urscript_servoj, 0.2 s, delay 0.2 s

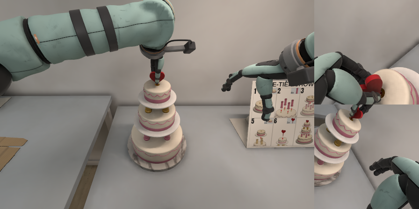R joints 92 83 -41 122 122 -102 76, 477 -201 361, 0 0 -100, 94 35 0, 81, tips 13 -18 99, 18 98 99, 3 98 101. L joints 122 37 -79 77 106 -100 104, 625 1 345, 2 -1 -100, -99 -11 -2, 12, tips 12 -25 105, 18 -48 106, 4 -50 105. Torso joints 161. Base. Head 0 25. Camera 212 -1 566, 78 0 -63, 0 -100 0
servoj([1.6082, 1.4418, -0.7080, 2.1327, 2.1217, -1.7730, 1.3281]) # right
rq_move(0) # right
set_thumb([0.013, -0.018, 0.099]) # right
set_index([0.018, 0.098, 0.099]) # right
set_middle([0.003, 0.098, 0.101]) # right
servoj([2.1339, 0.6473, -1.3845, 1.3402, 1.8463, -1.7439, 1.8239]) # left
rq_move(218) # left
set_thumb([0.012, -0.025, 0.105]) # left
set_index([0.018, -0.048, 0.106]) # left
set_middle([0.004, -0.050, 0.105]) # left
set_torso([0.161])
set_base([0.000, 0.000, 0.0000])
set_head([0.0017, 0.4369])

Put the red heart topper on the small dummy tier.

servoj([1.6098, 1.4404, -0.7091, 2.1333, 2.1216, -1.7742, 1.3304]) # right
set_thumb([0.013, -0.019, 0.099]) # right
servoj([2.2070, 0.6923, -1.3482, 1.2905, 1.9494, -1.8246, 1.7654]) # left
rq_move(162) # left
set_thumb([0.012, -0.018, 0.105]) # left
set_index([0.018, -0.060, 0.106]) # left
set_middle([0.004, -0.059, 0.105]) # left
set_base([0.000, 0.000, 0.0003])
